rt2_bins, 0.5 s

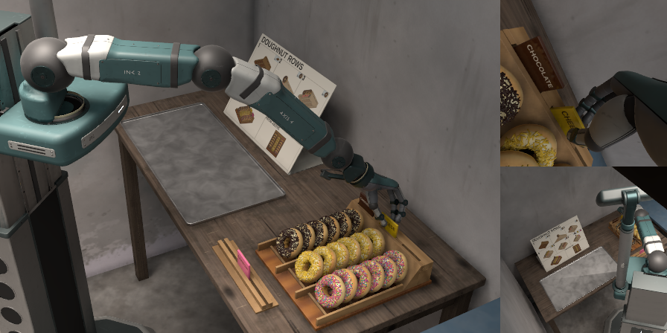R 792 236 889, 36 -28 -89, 66 75 4, 19, tips 15 30 124, 22 64 126, 4 64 125. Base. Camera 836 -1047 1903, -25 78 -57, 95 31 1

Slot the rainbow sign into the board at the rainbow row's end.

0 82 99 167 124 124 128 204 128 128 128 128 128 128 128 128 128 128 128 128
